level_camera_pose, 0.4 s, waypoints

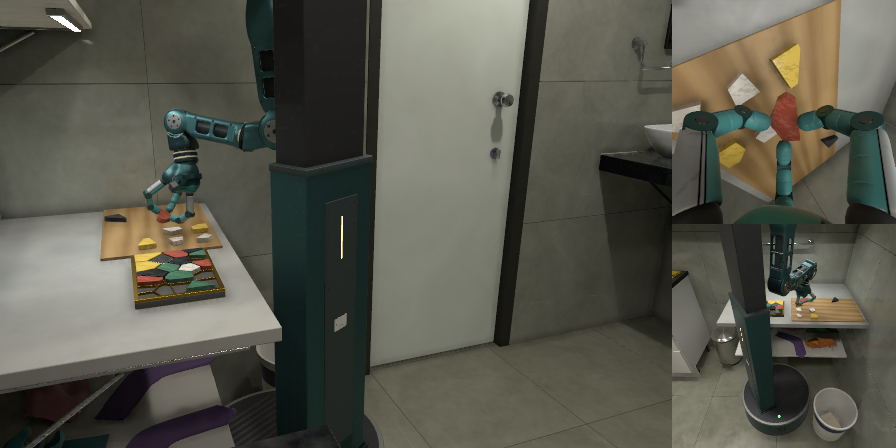R -437 394 1356, -46 89 6, -78 -43 46, 33, tips 0 -26 136, 22 13 136, -21 12 136. Base. Camera 470, 0 29 96, 100 -1 0
R391599589454589506422457546033t500500500i500500500m500500500 B500500500

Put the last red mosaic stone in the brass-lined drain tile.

R396598569455589491415454474019t500505497i494494496m504496498
